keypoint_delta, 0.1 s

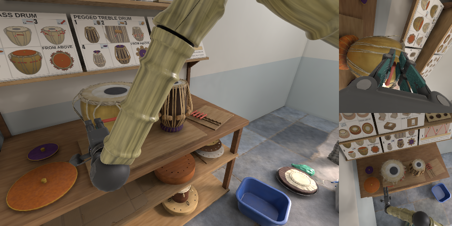R -251 306 492, -50 0 86, 1 -100 0, 13. Base. Camera 581, 0 46 89, 100 -1 0

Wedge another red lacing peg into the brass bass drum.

R482500509498487499498513499 B500500500
